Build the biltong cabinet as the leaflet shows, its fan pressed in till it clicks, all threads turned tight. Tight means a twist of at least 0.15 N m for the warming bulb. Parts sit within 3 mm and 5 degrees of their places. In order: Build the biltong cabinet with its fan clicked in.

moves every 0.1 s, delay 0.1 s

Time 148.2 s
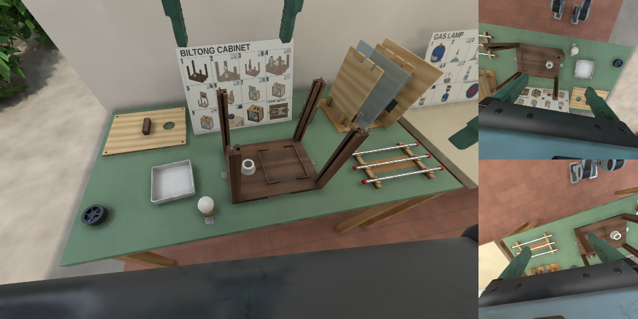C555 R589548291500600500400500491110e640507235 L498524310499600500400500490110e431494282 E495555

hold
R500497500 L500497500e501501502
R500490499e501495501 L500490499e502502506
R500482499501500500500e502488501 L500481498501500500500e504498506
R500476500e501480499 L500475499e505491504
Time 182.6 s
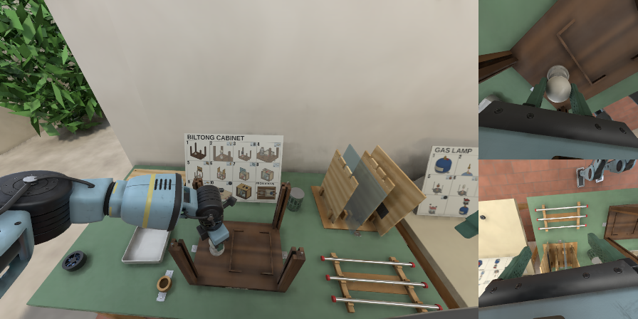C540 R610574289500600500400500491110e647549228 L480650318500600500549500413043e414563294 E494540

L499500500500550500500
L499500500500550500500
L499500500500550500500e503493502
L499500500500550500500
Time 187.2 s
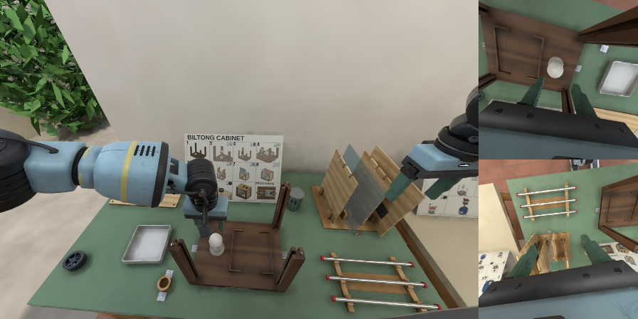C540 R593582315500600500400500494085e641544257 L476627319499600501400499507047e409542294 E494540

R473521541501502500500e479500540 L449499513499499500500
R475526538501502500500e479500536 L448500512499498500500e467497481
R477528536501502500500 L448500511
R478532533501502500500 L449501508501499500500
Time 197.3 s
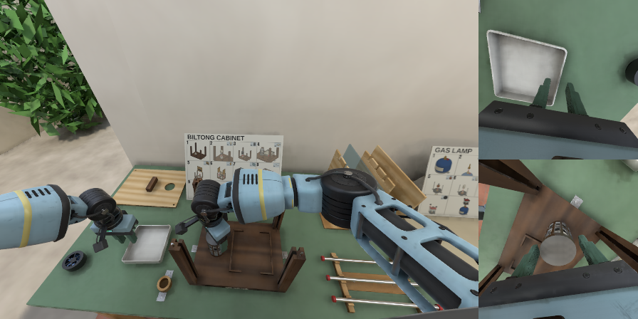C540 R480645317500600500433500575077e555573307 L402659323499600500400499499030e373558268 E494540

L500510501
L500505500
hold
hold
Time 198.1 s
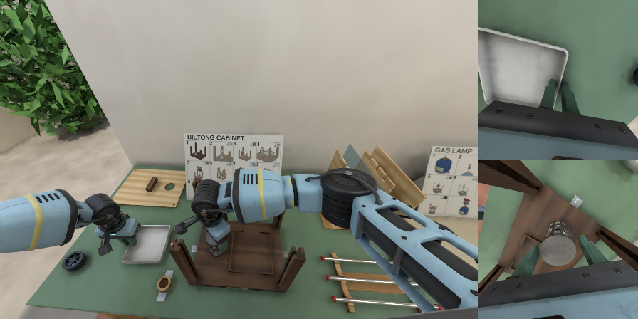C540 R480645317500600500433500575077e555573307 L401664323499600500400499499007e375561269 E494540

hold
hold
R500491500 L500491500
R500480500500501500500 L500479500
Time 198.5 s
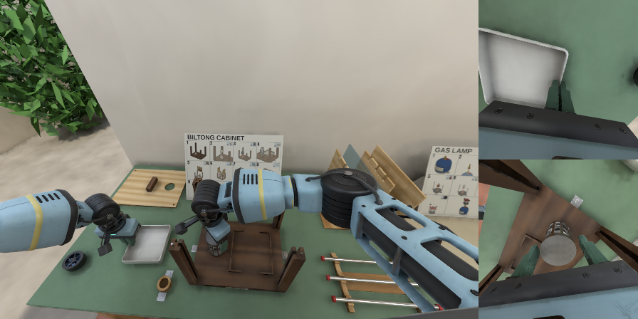C540 R480644317500600500433500575077e555573307 L401664323499600499400499499002e375561269 E494540

R502470500501505501500 L501462501
R506467499501509501500 L501452499
R518467499501513502500 L500447499e489473487
R531471498501517502500 L500447499e491473488
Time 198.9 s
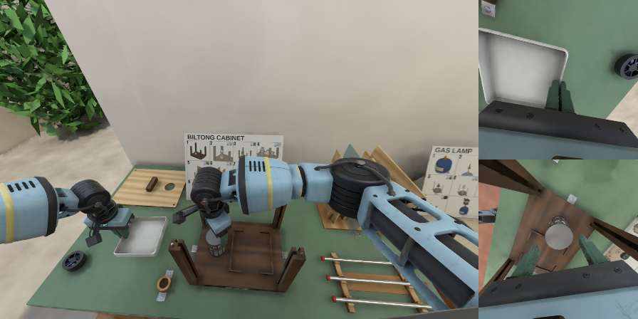C540 R482631317499600501441498581077e558568309 L401647323499600500400499499002e371553265 E494540

R542475498500519502500 L501446500
R546477497500519503500 L501445499
R547479497501518502500 L501445499
R547479497501518502500 L502446499
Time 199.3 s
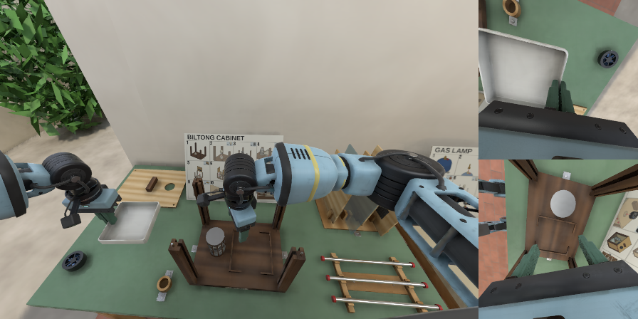C540 R500620316495600503466495594077e577563309 L401623323499600500400499499002e367543260 E494540

R548479497501519502500 L507447499500498499500e500479495
R548479497501519502500 L514449497500495499500
R548479497500518502500 L524454495500491500500
R548479497500518502500 L533462493499487500500
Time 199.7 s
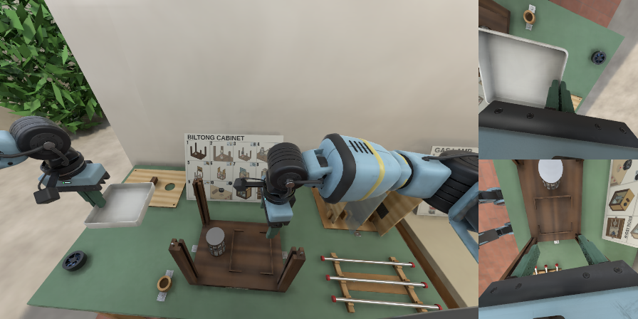C540 R520611315493600507493493600077e599559303 L406601322499600500400499494002e366535256 E494540

R548479497501519502500 L541472491499484500500
R548480497501519502460 L545482490500482500500e514484515
R549485497501518503460 L547491490500481500500e516485517
R550490498501518503460 L547497490500481499500e519488520
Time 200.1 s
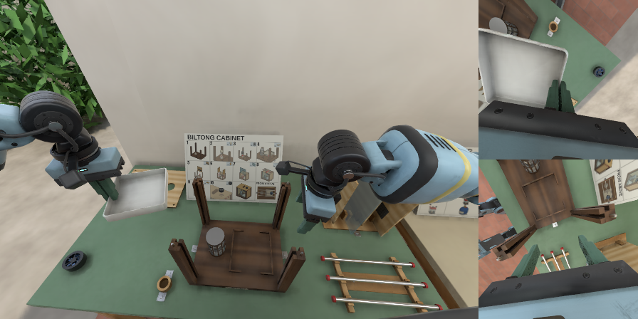C540 R541602314491599510522492597070e619554290 L424590318498600500405498469002e371527261 E494540

R550495505501519502465 L547499491500482499500e521489521
R549498513500518502500 L546500490500482499500e523489521
R547497521501518502500 L547499491500481499500
R546497525501519502500 L547500490500481499500
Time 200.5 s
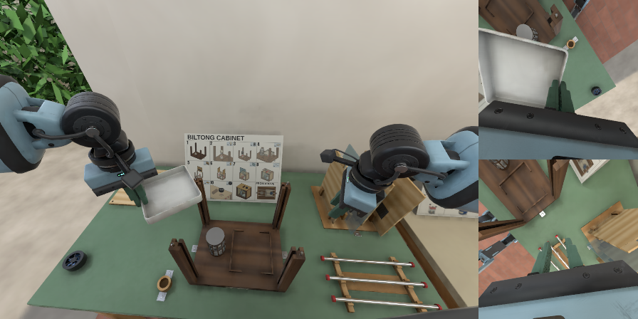C540 R563600317491599514548493587028e634552273 L444589314499600500417499444002e380522270 E494540

R546497527501519502500 L547500490500481500500
R546497527501518502500 L547500490500481500500e534489521
R545498527501518502500 L547500491500482499500e536488519
R545497527501519503500e505496490 L547500491500482499500e538489517
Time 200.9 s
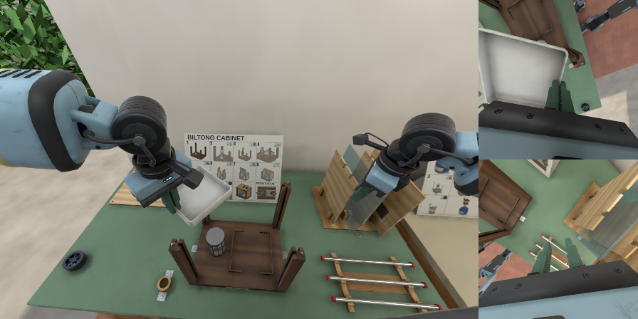C540 R583599329492598517571494570028e639551263 L465589309498600500436499423002e394518280 E494540

R545496527502519503500 L547500491500481499500
R545496527502518502500 L547499490501481499500
R546498526501518502500 L547504490501481500500
R546497527501519502500 L546508491500482500500
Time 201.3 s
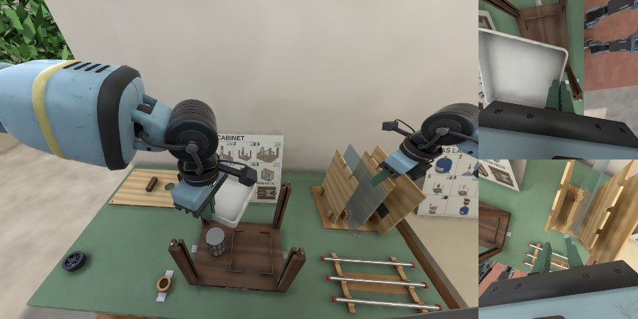C540 R602598341493598521588496548028e640550260 L485589305499600500461500408002e411513287 E494540

R545497527501519502500 L545517491500483499500e545500510
R544498527501518502500 L541527492500483499500
R545498526502518502500 L533537493501486500500
R543498526502518502500 L523545495501491500500
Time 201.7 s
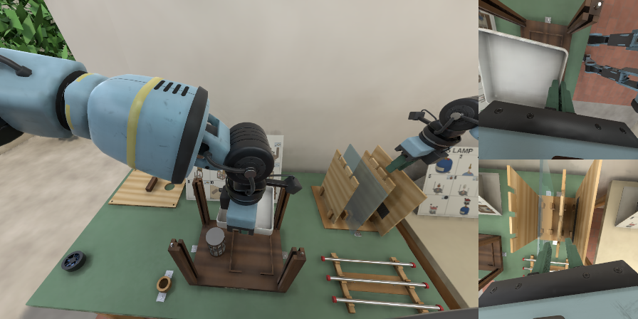C540 R622596353495597524598499522028e639550263 L504598301499600499486499401002e431514291 E494540

R536502522501517501500 L513551498501495499500
R526506517501514501500 L505554500500497499500
R514510510501510501500 L501554501
R506511504501507500500 L500554501
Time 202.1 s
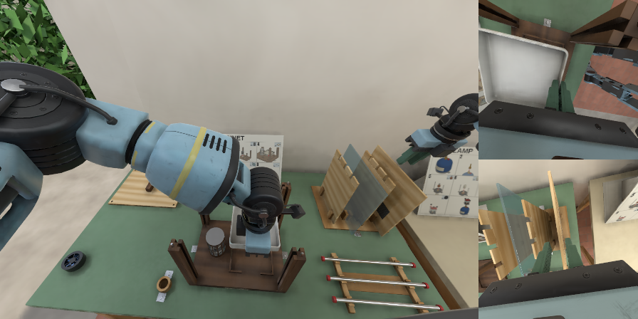C540 R637597361498597526600502498028e635551269 L509621300499600499493499400002e442525296 E494540

R501508501 L499553500e514531504
L499552500501500500500e510536503
L499547501e503541502
L499541500e499542501
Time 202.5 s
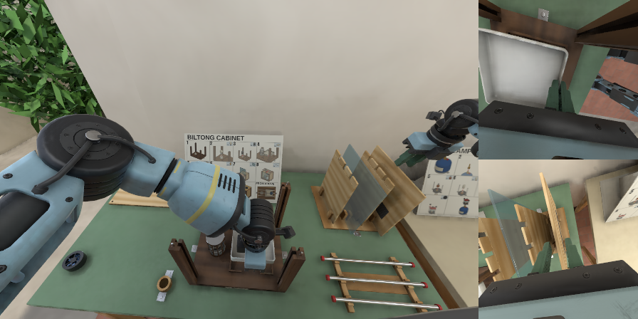C540 R637601363500596526600502494028e635552271 L509644300499600499493499400002e447541298 E494540

L500528501e496533500
L500519500e497522500
L500508500
L500502500
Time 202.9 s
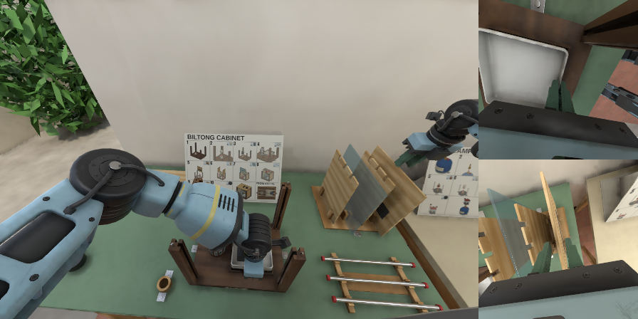C540 R637600362500596526600502494028e635552270 L509655300499600500493500400002e446555298 E494540

hold
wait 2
L499501500501500500500
L499503500
L500504500501500500500
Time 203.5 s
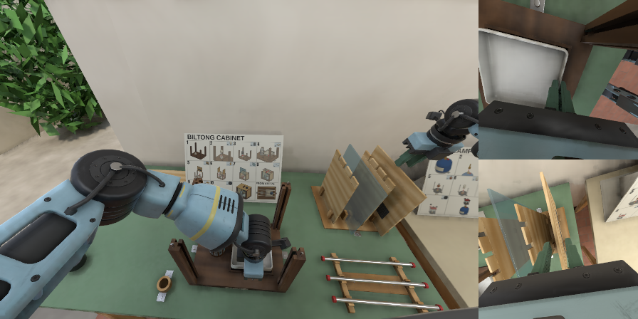C540 R637600362500596526600502494028e635552270 L509656300499600500493500400002e446556298 E494540

L500504501
L500504501
L500505500
L500505499
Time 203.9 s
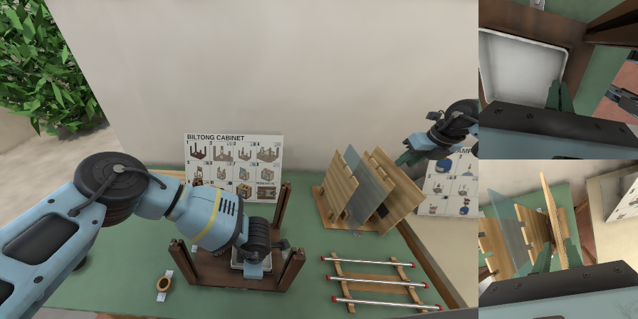C540 R637600362500596526600502494028e635552270 L509658300499600501493501400002e447557298 E494540

L500504500
hold
L500499500
hold
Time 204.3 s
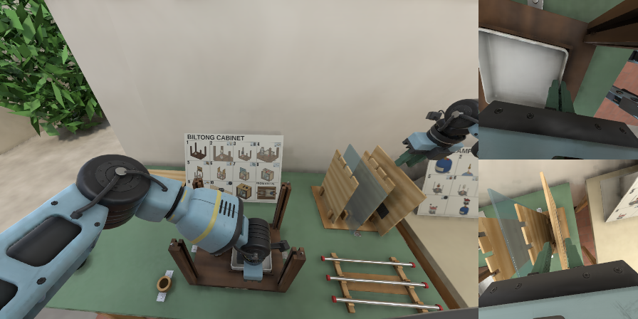C540 R637600362500596526600502494028e635552270 L509659300500600501493501400002e447558298 E494540

L500500500
hold
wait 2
L500500500500500500516
hold
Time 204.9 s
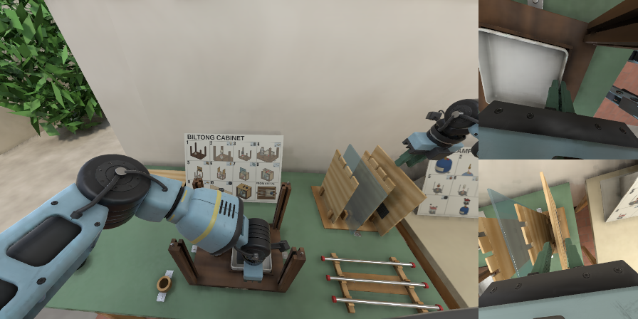C540 R637600362500596526600502494028e635552270 L509659300500600501493501400002e447558298 E494540

L500499500
hold
hold
hold
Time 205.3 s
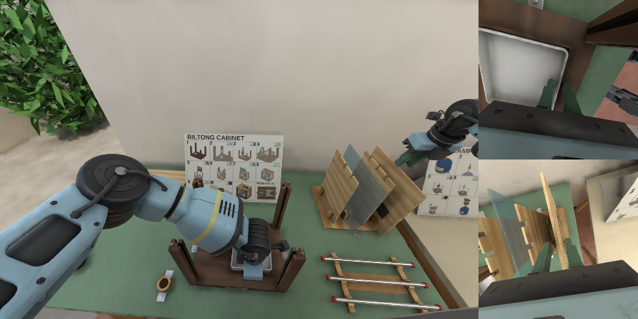C540 R637600362500596526600502494028e635552270 L509659300500600501493501400018e447558298 E494540

R498507504
R497515507
R498522505
R500524502
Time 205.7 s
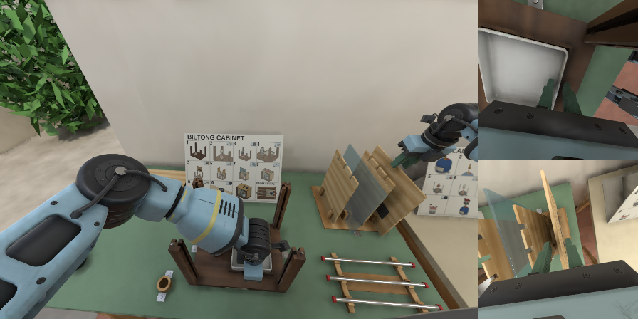C540 R637605364499596526600502494028e634553272 L509659300500600501493501400018e447558298 E494540

R500521500 L500500500
R499516500
R499510500
hold
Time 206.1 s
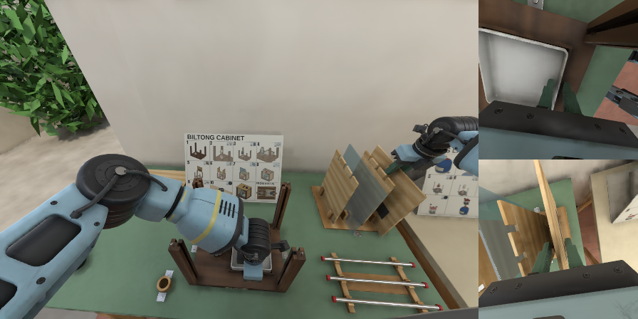C540 R636613364499597526600502494028e634556272 L509659300500600501493501400018e447558298 E494540

hold
R501499500500500500472
R501500500
hold
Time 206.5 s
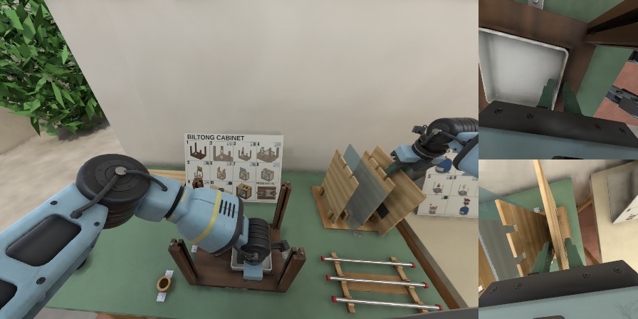C540 R636613364499596526600502494028e633556272 L509659300500600501493501400018e447558298 E494540

hold
hold
hold
hold
hold
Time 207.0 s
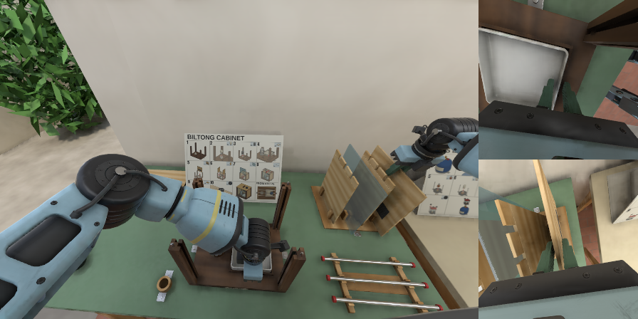C540 R636613364499596526600502494010e633556272 L509659300500600501493501400018e447558298 E494540

hold
hold
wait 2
R500491500 L500490500
R500481500 L500479500
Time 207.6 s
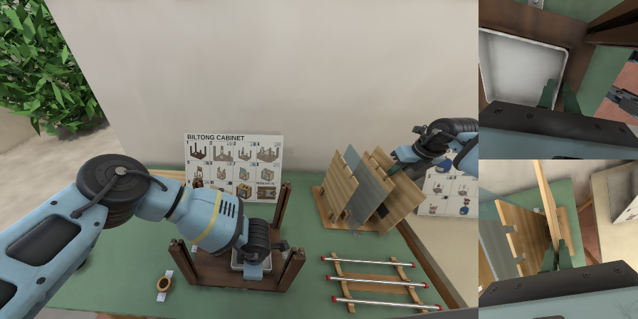C540 R636613364499597526600502494006e633556272 L509659300499600501493501400018e447558298 E494540

R500472500 L499467500501496499500
R500467500 L497459501502492499500
R499460500 L492453504502487498500
R499456500 L485453507502484497532
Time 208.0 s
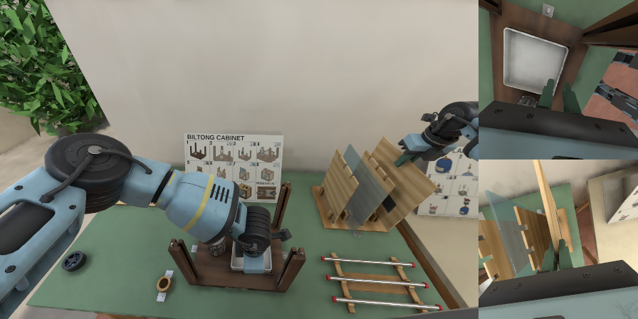C540 R637601364500597526600502494006e634553272 L508643301501600503501503400018e443549299 E494540

R499452500 L474458512503483497500e466466496
R499448500 L464465516503483497500e460470493
R499446500 L457476519503484497500e455479491
R498448500500500501500 L453487520502485497500e454488489
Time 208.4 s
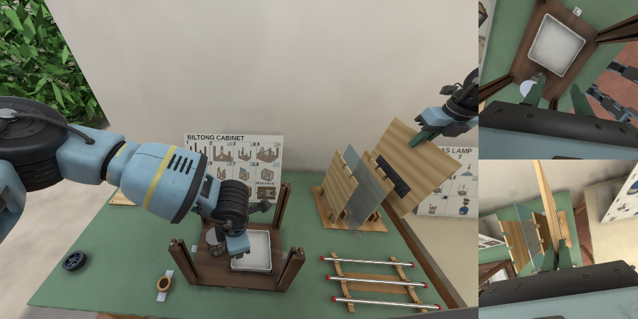C540 R636579364500597526600502494006e632547275 L496626307504600508527507404050e428534298 E494540

R497447500500501501500 L450494522502486498500
R493447499500502500500 L450497523503486498500
R484451498500505500500 L450500522503487498500
R475455497500507500500 L450500522502487498500
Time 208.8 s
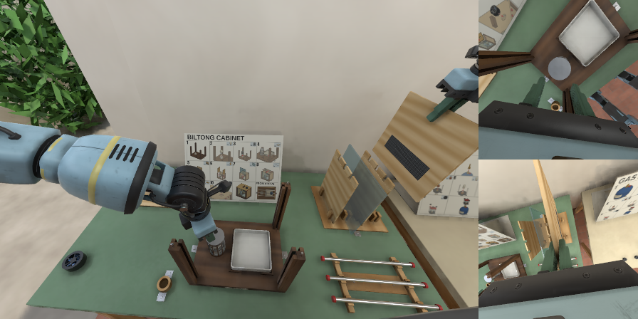C540 R634556364500597526600502492006e628538279 L474624316506599513547509412050e408531292 E494540

R466463495500510499500 L449500522502487498500e464501481
R458473494500513499500e494489503 L449500522503487498500e467500480
R453483493500515500500e495490502 L450500522503487498500e468504479
R449490493500516500500e495487501 L450499522503487498500e466515477
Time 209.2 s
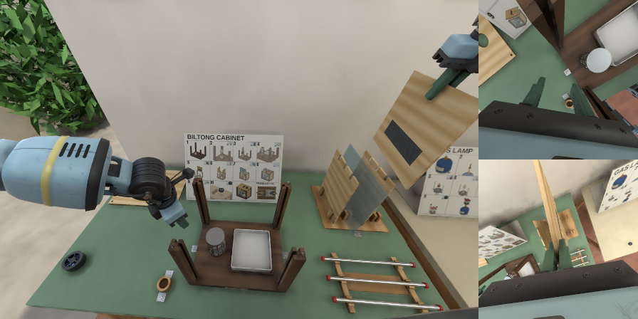C540 R619542361505596526597501475006e624531282 L452623325506598518564510423050e392531283 E494540

R448496492500516500500e494484501 L449500522502487497500e470515478
R448499492499516500500e491480502 L449501522502487497500
R447499492499516501500e487477504 L450499523503487498500e490500490
R448499493500516500500e483477506 L450499522503487498500e484506484
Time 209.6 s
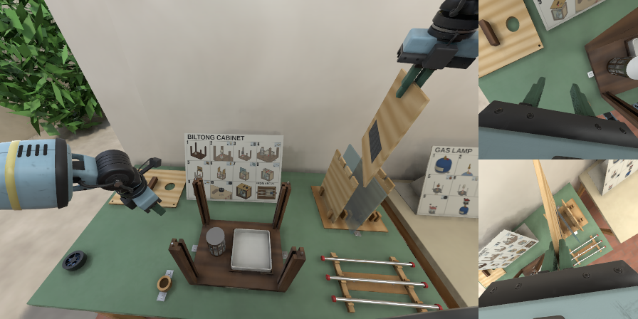C540 R596541358511597524588501452006e621525283 L430624336506597523578509438050e379537274 E494540

R449502492499517500500e479479509 L450501521503487498500
R447497492500516500500e475474508 L449497523503487498500
R447499491500516500500e472477510 L449500522502487498500
R448499491500516500500e469482513 L449500522503487498500
